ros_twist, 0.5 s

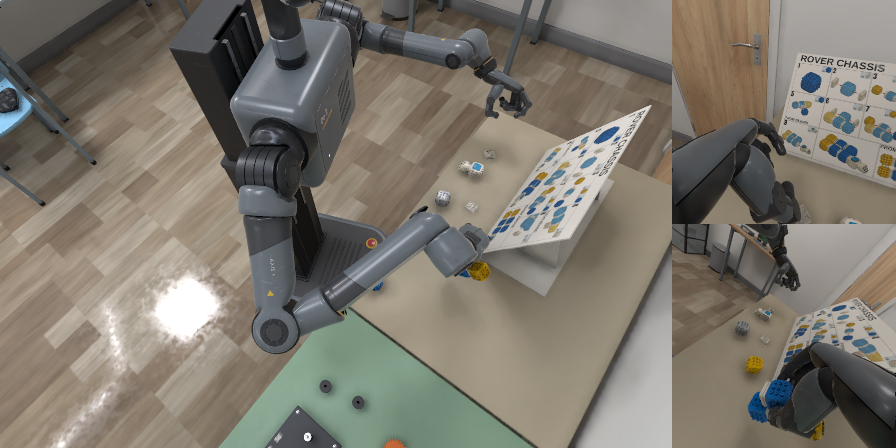R 455 -152 127, -2 0 -100, 41 91 -1, 33, tips 17 22 123, 26 71 124, 6 71 124, -14 43 57. L 502 301 116, 17 -65 -74, -97 -25 -1, 22, tips 17 -20 108, 26 -73 109, 6 -43 75, -13 -40 66. Base. Camera 404 -598 1003, -25 44 -86, 94 32 -11

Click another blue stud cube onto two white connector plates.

right_twist: {linear: {x: 0.013, y: -0.085, z: -0.004}, angular: {x: 0.43, y: 0.51, z: -1.03}}
right_gripper: {position: 0.018}
right_thumb: {thumb_x: 0.000, thumb_y: 0.000, thumb_z: 0.000}
right_index: {index_x: 0.000, index_y: 0.000, index_z: 0.000}
right_middle: {middle_x: 0.000, middle_y: 0.000, middle_z: 0.000}
right_ring: {ring_x: 0.000, ring_y: 0.000, ring_z: 0.000}
left_twist: {linear: {x: 0.000, y: 0.000, z: 0.000}, angular: {x: 0.00, y: 0.00, z: 0.00}}
left_gripper: {position: 0.022}
left_thumb: {thumb_x: 0.000, thumb_y: 0.000, thumb_z: 0.000}
left_index: {index_x: 0.000, index_y: 0.000, index_z: 0.000}
left_middle: {middle_x: 0.000, middle_y: 0.000, middle_z: 0.000}
left_ring: {ring_x: 0.000, ring_y: 0.000, ring_z: 0.000}
cmd_vel: {linear: {x: 0.000, y: 0.000}, angular: {z: 0.000}}
